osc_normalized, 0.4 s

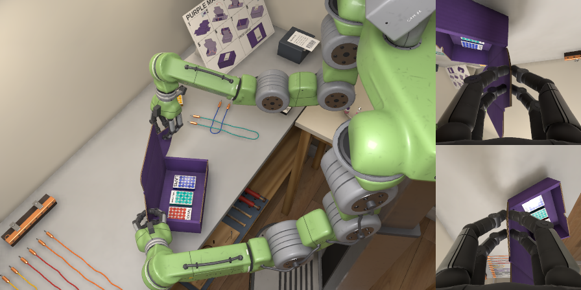R 556 -157 964, 8 15 -99, -88 47 0, 0, tips 19 -7 146, 18 6 146, -18 7 147, -18 -6 146. L 556 135 935, 36 -76 -54, 90 43 -1, 0, tips 18 8 147, 18 -5 146, -18 -9 146, -18 5 147. Base. Camera 297 644 2043, 7 -58 -81, -99 -11 0

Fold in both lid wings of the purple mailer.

[-0.080, 0.058, -0.005, -0.005, -0.034, -0.577, 1.00, 0.000, -0.006, 0.004, 0.000, 0.000, 0.000, 0.000, 0.000, 0.000, 0.000, 0.008, -0.002, -0.101, -0.073, -0.008, 0.000, -0.035, 0.580, 1.00, 0.000, 0.000, 0.000, 0.000, 0.000, 0.000, 0.000, 0.010, -0.010, 0.000, 0.000, 0.000, 0.000, 0.000, 0.000]
